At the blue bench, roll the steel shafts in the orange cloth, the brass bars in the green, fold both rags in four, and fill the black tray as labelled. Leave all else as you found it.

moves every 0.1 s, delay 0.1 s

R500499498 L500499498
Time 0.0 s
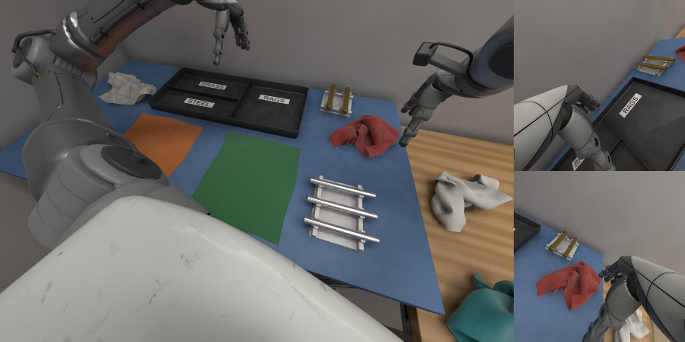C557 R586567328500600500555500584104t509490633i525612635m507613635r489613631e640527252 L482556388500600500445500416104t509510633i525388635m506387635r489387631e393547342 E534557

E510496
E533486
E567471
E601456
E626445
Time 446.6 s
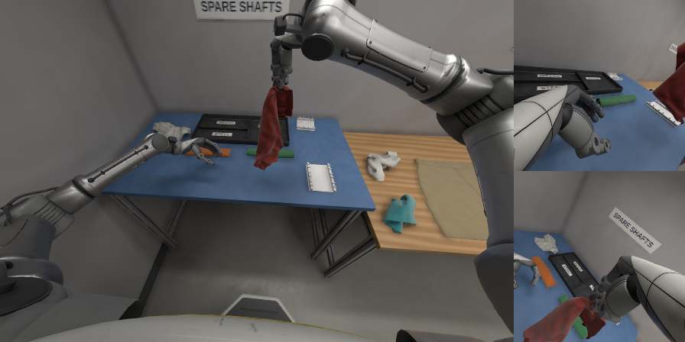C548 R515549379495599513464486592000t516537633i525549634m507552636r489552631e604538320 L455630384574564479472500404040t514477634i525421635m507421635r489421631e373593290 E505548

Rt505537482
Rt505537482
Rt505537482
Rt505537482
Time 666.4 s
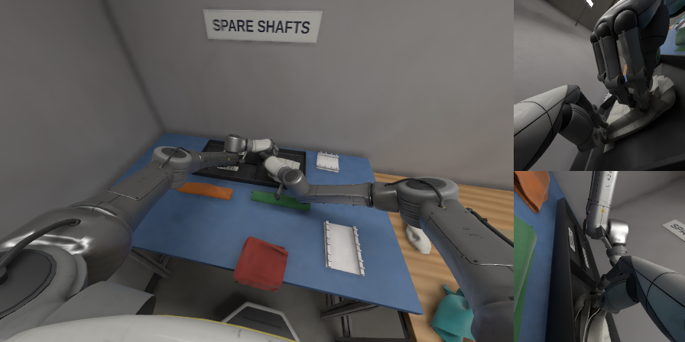C546 R515648395506576564429458557000t517544635i527556636m508555637r489551632e600586306 L521649418551582526416554498000t517462633i525450634m506450635r489449631e437589336 E512546

R492505500t506543476 L492505499t504464482
R492504499499500500500t506543476e490501504 L494504499t504464482
R494503499t506543476 L495503499t504464482
R496501499t506543476 L497502499t504464482
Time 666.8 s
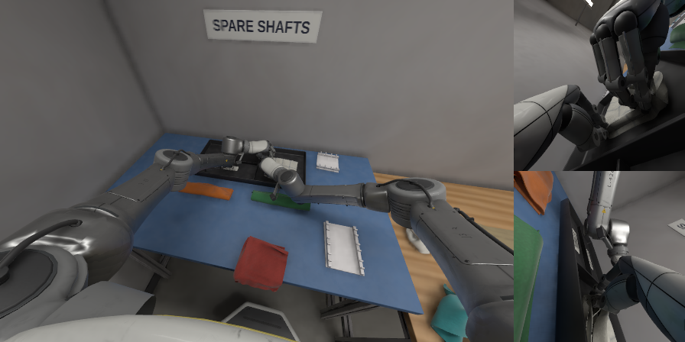C546 R511651396506577563429459557000t517544635i527556636m508555637r489551632e595587308 L518651419551582526416554498000t517462633i525450634m506450635r489449631e438591335 E512546

Rt506543476 Lt504464482
Rt506543476 Lt504464482
Rt506543476 Lt504464482
Rt506543476 Lt504464482
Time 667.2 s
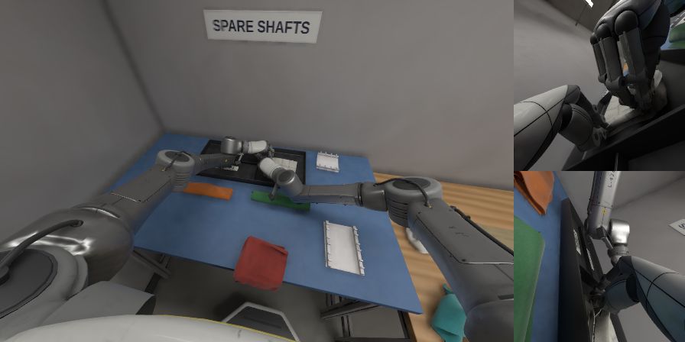C546 R511651396506577563429459557000t517544635i527556636m508555637r489551632e595587308 L517652420551582526416554498000t517462633i525450634m506450635r489449631e438591335 E512546

Rt506543476 Lt504464482
Rt504535482i494481491m497489493r500503500 Lt504464482
Rt501514493i497496497m498500496r500508500 Lt504464482
Rt499494498i499511500m499511499r500513500 Lt504464482
R499499499t498489500i499510499m500511499r500510500 Lt504464482
Rt498487501i499509499m500511500r500509500 Lt504464482
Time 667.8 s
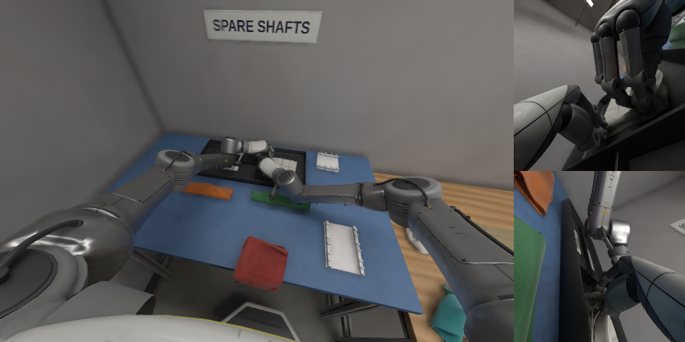C546 R511651396506578563429460557003t517543633i525563636m507562635r489561632e595587308 L517652420551582526416554497000t517462633i525450634m506450635r489449631e439591335 E512546

Rt499492501i499504499m500505500 L500500497t504464482
Rt500498500i500501500m500501500 Lt504464482
Ri500499500 Lt504464482
Rt500501500m500498500 Lt504464482
R500499499m500499500 Lt504464482
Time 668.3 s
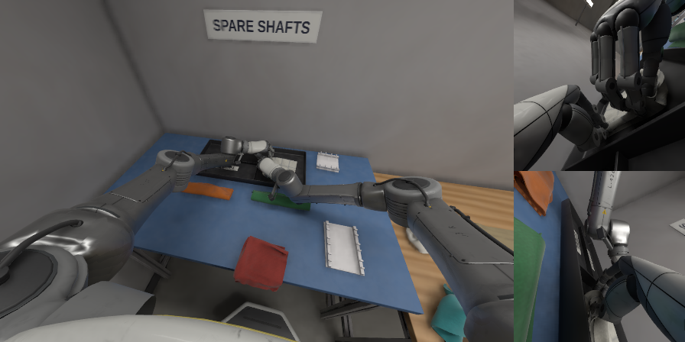C546 R510651396506578563429459557018t516534634i525568635m506568635r489568632e595587308 L517652420551582526416554498000t517462633i525450634m506450635r489449631e438591335 E512546

R499498499 Lt504464482
Lt504464482
R499498498 Lt504464482
R499498496 Lt504464482
R499497495499500500500 Lt504464482
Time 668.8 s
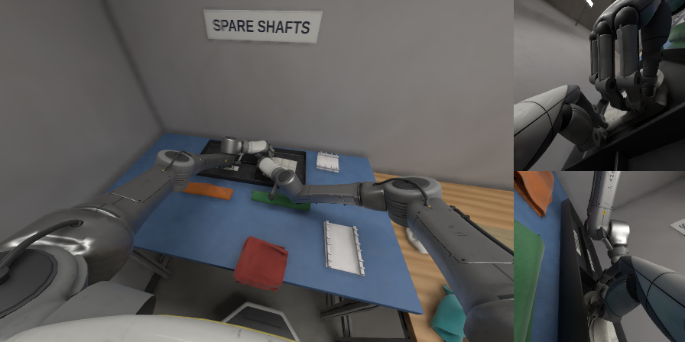C546 R510651396506578563429459557017t516534634i525568635m506567635r489568632e595587308 L517652420551582526416554498000t517462633i525450634m506450635r489449631e438591335 E512546

R499497493 Lt504464482
R499496492498500500500 Lt504464482
R498497491 Lt504464482
R499496492499500500500 Lt504464482
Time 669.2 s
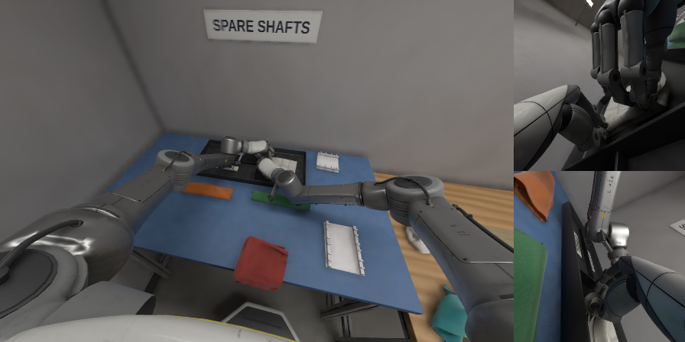C546 R509649393506579561429461558017t516534634i525568635m506567635r489568632e596585309 L517652420551582526416554498000t517462633i525450634m506450635r489449631e438591335 E512546

R499497491499500500500 Lt504464482
R499496492498500500500 Lt504464482
R499496491 Lt504464482
R499495492498501501500 Lt504464482
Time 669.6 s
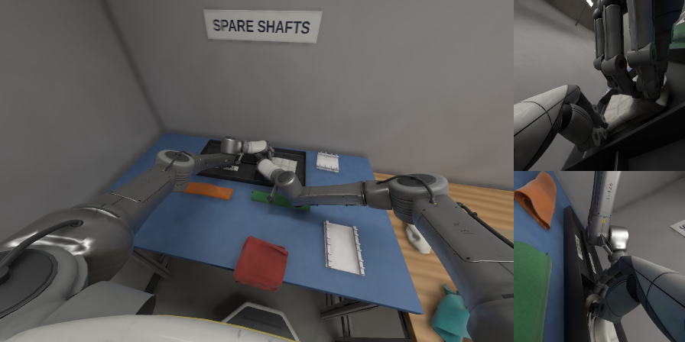C546 R509649390506580559429462559017t516534634i525568635m506567635r489568632e597583309 L517652420551582526416554498000t517462633i525450634m506450635r489449631e438591335 E512546

R499494491498501501500e501493502 Lt504464482
R500492491498502501500e501491503 Lt504464482
R500489491498502502500e503491502 Lt504464482
R501489491497503503500 Lt504464482
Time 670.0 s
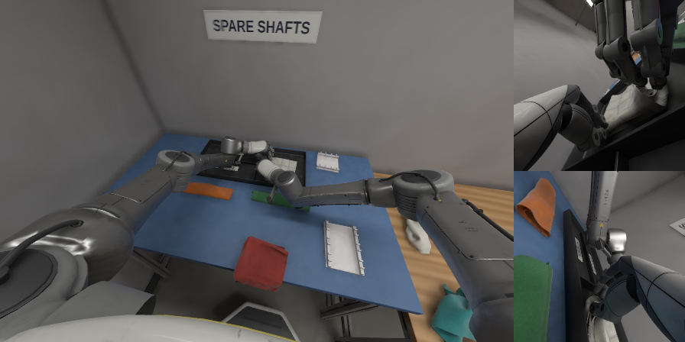C546 R509646386506582557430462561017t516534634i525568635m506567635r489568632e598580309 L517652420551582526416554498000t517462633i525450634m506450635r489449631e439591335 E512546

R502488491497503503500 Lt504464482
R504488490497504503500 Lt504464482
R506486489497506503500 Lt504464482
R511485488497509504500 Lt504464482
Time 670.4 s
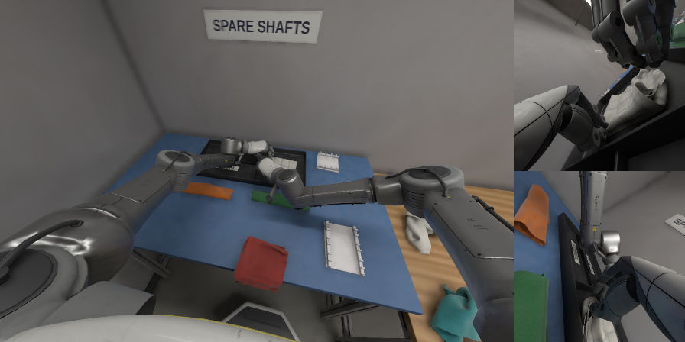C546 R509642383505584554434462565017t516534634i525568635m506567635r489568632e600578309 L517652420551582526416554498000t517462633i525450634m506450635r489449631e439591335 E512546

R515484486497511506500 Lt504464482
R518483485497512507500e515495494 Lt504464482
R521482486497513506500 Lt504464482
R521482486497513506500 Lt504464482
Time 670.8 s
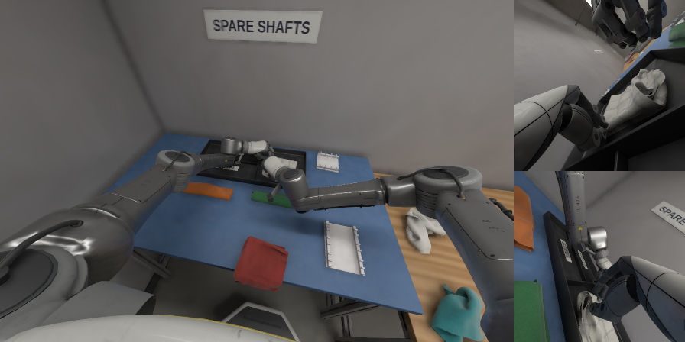C546 R516635377505587549450460577017t516534634i525568635m506567635r489568632e608575307 L517652420551582526416554498000t517462633i525450634m506450635r489449631e438591335 E512546

R520483486497513506500 Lt504464482
R520483486498513506500 Lt504464482
R519483487498512506500e511496493 Lt504464482
R515487489498510505500e509495495 Lt504464482
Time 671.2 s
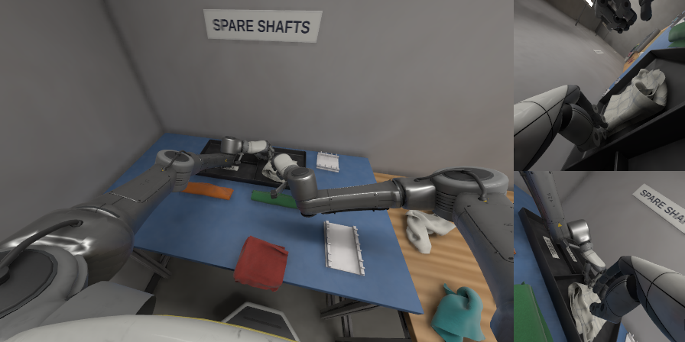C546 R524628372506590544468460586017t516534634i525568635m506567635r489568632e614574303 L517652420551582526416554498000t517462633i525450634m506450635r489449631e438591335 E512546

R510491493498507503500 Lt504464482
R505496496 Lt504464482
R501498498500501500500 Lt504464482
Lt504464482
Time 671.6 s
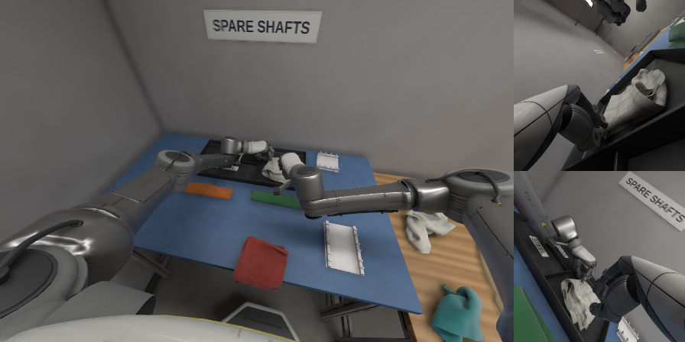C546 R528625370505591542477460589017t516534634i525568635m506567635r489568632e615573302 L517652420551582526416554498000t517462633i525450634m506450635r489449631e439591335 E512546

Lt504464482
R500499499 Lt504464482
Lt504464482
Lt504464482
R501500499 Lt504464482
Lt504464482
R501499499 Lt504464482
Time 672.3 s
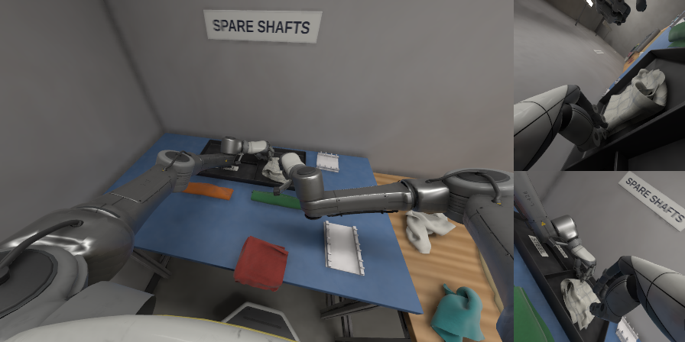C546 R528626369506591542477460589017t516534634i525568635m506567635r489568632e616573302 L517652420551582526416554498000t517462633i525450634m506450635r489449631e439591335 E512546

Lt504464482
Lt504464482
Rt499497500i500503500m500503500r500503500 Lt504466484i494519490m499509494r500499500
R501499499499500501500t499493500i500506500m500507500r500507500 L500499497500499501500t502478491i497507495m500500497r500493501
R502499500498500502500t498491500i500509500m500510500r500510500 L501498497500499502500t500496499i500489501m499488499r500490500
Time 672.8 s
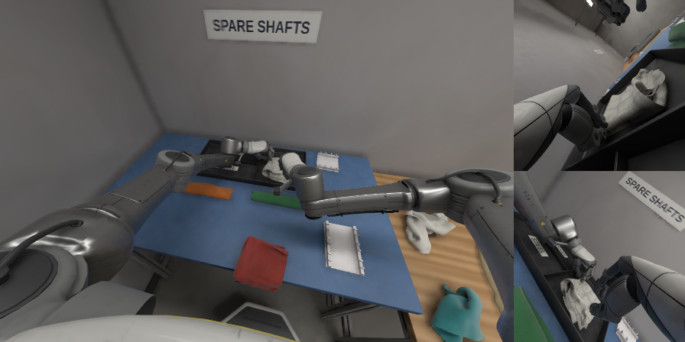C546 R528625369505591541477461589023t515531634i525571635m506570635r489571632e616573302 L517652420551582526415553497000t517462633i525449635m508448635r489447631e438591335 E512546

R503499500498499504500t498490500i500510500m500511500r500511500 L501498497500498504500t499506501i500482500m499485500r500487500
R504499499498498505500t498489500i500511500m500511500r500511500 L501497497500498506500t498510502i501483500m499483501r500492499
R505499498497498505500t498489500i500511500m500510500r500511500 L500496497501497507500i500489500m500490501r500491500
R505498499496498505500t498489499i500511500m500510500r500510500 L501496498501497507500i500497500m500496500
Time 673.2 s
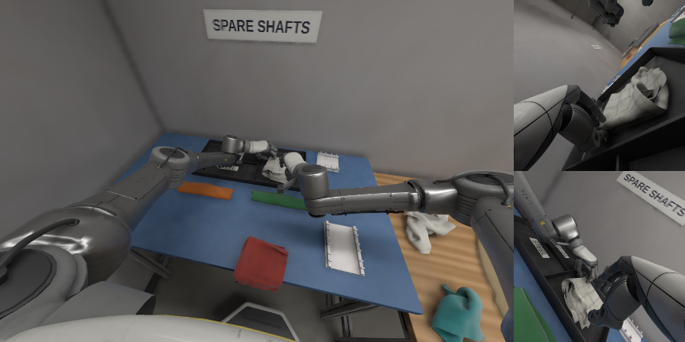C546 R529626369499592538478463590050t513518634i525584635m506585635r489585632e619573299 L517652419544586528412547495020t516466634i525430635m506430635r489434631e434587336 E512546

R505498500496498505500t498489499i500511500m500511500r500510500 L500497498500497507500t499504501i500501501
R505499500496497504500t498489500i500511500m500511500r500511500 L500497498500497507500m500501500
R505500500496494503500t498489500i500511500m500511500r500511500 L499497497500497506500t500499500i500501500
R506498501496492501500i500507500 L498495498500497505500
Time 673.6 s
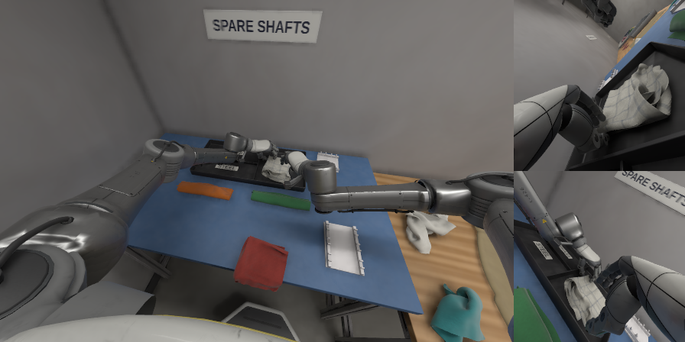C546 R531626370492594532475467591078t511504634i525599635m507598635r489599632e623570297 L517651419534589530408538491023t515470635i525431636m507430635r489430631e431582338 E512546

R507498501496490500500 L496494497500497505500
R507498501496488499500e508478498 L496492497499497505500
R507499501496488498500 L494489497498496504500
R508498501495488498500 L494485496498496503500
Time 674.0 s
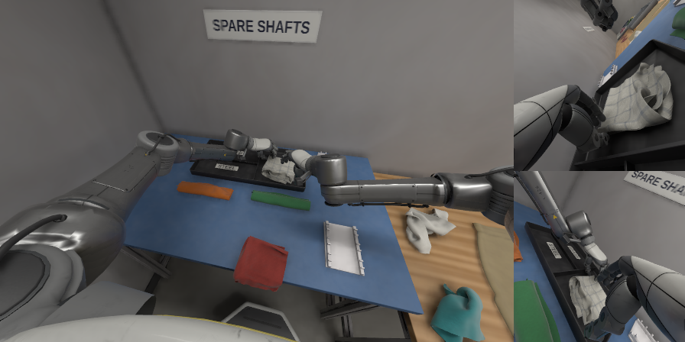C546 R534625370489596525461473588085t510500634i525602635m507602635r489602632e626562296 L515649419527592530406532485021t515468634i525431635m507430635r489430631e428576339 E512546

R508499501495488498500 L492481496498495502500
R509498501496488498500 L491480495497495502500
R509499501496488498500 L489479494497494502500
R509498502496488498500 L487480493497494502500
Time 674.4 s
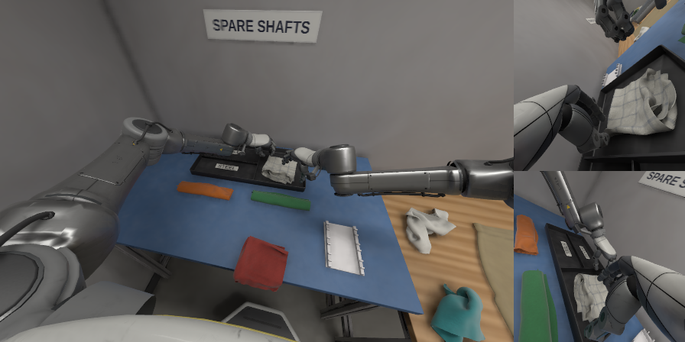C546 R537626371489598517445480581085t510500634i525602635m507602635r489602632e628553296 L511641417522593528407528477021t515468634i525431635m507430635r489430631e422566340 E512546

R509498502496488497500 L482481491497492502500
R509498501497488497500 L477482490496491501500
R510499501497488497500 L471484488496489501500
R509499500497488498500 L468484487496488501500
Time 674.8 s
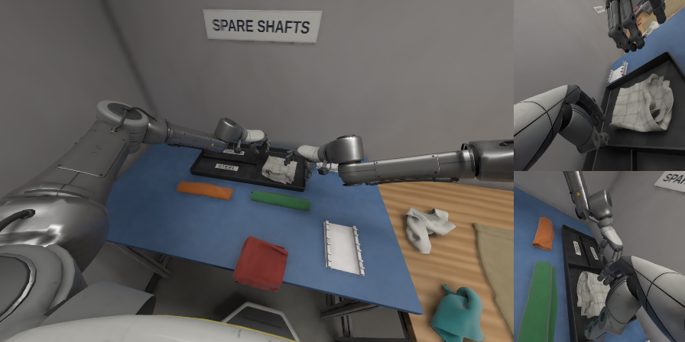C546 R541626372490599511431486571085t510500634i525602635m507602635r489602632e625540298 L502634414516595526410525464021t515468634i525431635m507430635r489430631e413555339 E512546

R509498501498488497500 L468484486496488501500
R510499501498488497500 L468485486496488501500
R511499501498488497500 L468485486495488501500
R510499501498488497500 L469485487495488501500
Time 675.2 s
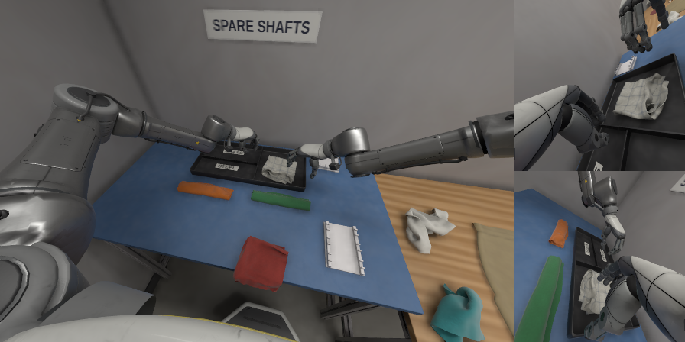C546 R546626372492599506419490558085t510500634i525602635m507602635r489602632e617526302 L488629408511597523418522447021t515468634i525431635m507430635r489430631e402544334 E512546

R510499501498489497500 L470485488496488501500
R509499500497490497500 L474487488497489501500
R507499499498493498500 L480490491497492501500
R504499499499496499500 L488494494498496501500
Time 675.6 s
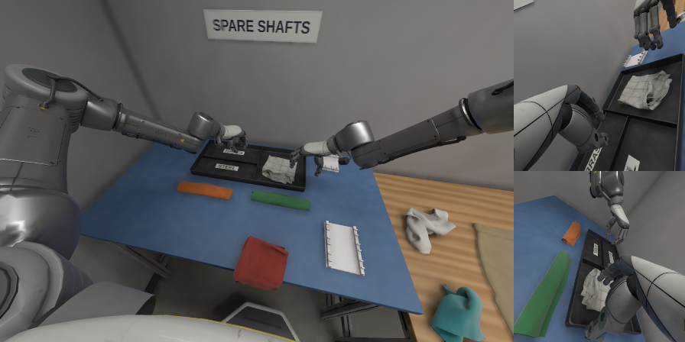C546 R549625373495600503412494546085t510500634i525602635m507602635r489602632e607517306 L477624404507598520427519434021t515468634i525431635m507430635r489430631e396536329 E512546

L496496497499498501500
R501500499499499500500
hold
hold
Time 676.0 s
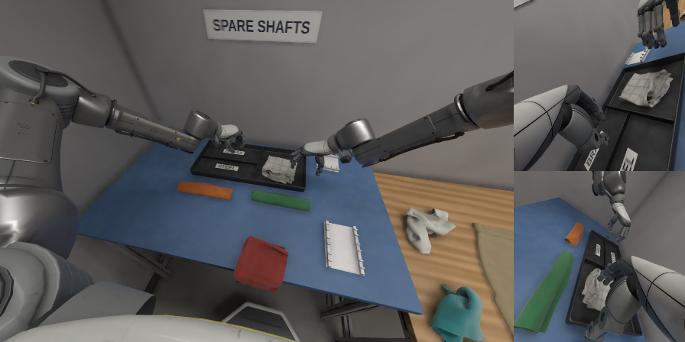C546 R549625373495600502411495544085t510500634i525602635m507602635r489602632e605516306 L476623403506598519428518433021t515468634i525431635m507430635r489430631e395534329 E512546

hold
hold
R501499498
L503499499
R501500498
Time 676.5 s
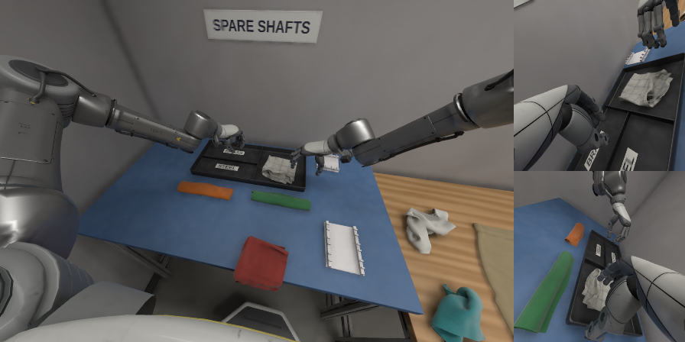C546 R550625373495600502411495545085t510500634i525602635m507602635r489602632e605516306 L476623403506598519428518433021t515468634i525431635m507430635r489430631e395534329 E512546

hold
L501499499
hold
Rr500501500
R498500500t501504500i500496500m500496500r500497500
